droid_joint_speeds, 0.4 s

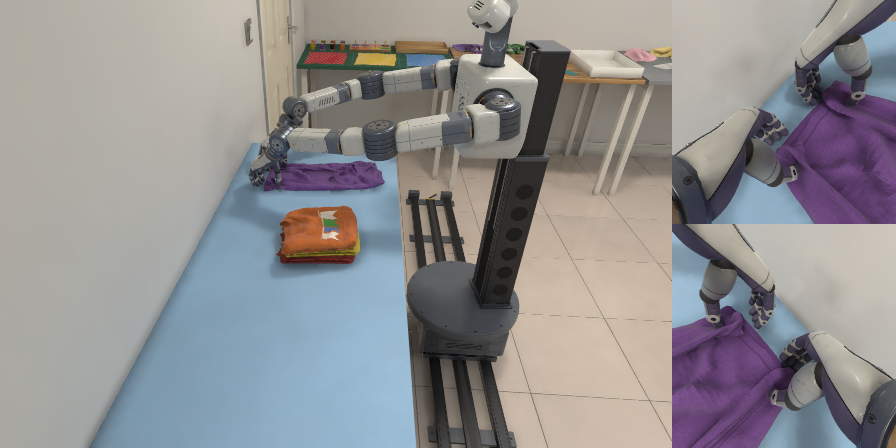R joints 77 19 -83 50 81 -48 13, 748 -102 18, -10 14 -99, 94 33 -5, 49, tips 15 15 124, 21 78 125, 4 80 125, -13 77 122, -27 78 110. L joints 80 4 -90 31 95 -46 -1, 758 13 18, -11 -13 -99, -89 46 4, 49, tips 15 -15 124, 21 -79 125, 4 -79 125, -13 -77 122, -28 -79 109. Torso joints 604. Base. Camera 552 1505 816, -2 -84 -55, -100 1 1

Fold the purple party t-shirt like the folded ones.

[0.03, 0.05, -0.08, 0.09, 0.01, 0.02, 0.07, 0.78, 0.001, 0.039, -0.007, 0.001, -0.023, -0.004, 0.000, -0.016, -0.002, 0.000, -0.008, 0.000, 0.000, -0.009, 0.000, 0.01, 0.07, -0.04, 0.14, -0.05, 0.01, 0.10, 0.78, 0.003, -0.038, -0.007, -0.002, 0.025, -0.004, 0.000, 0.023, -0.002, 0.000, 0.011, 0.000, 0.000, 0.011, 0.000, 0.000, 0.000, 0.000, 0.000]
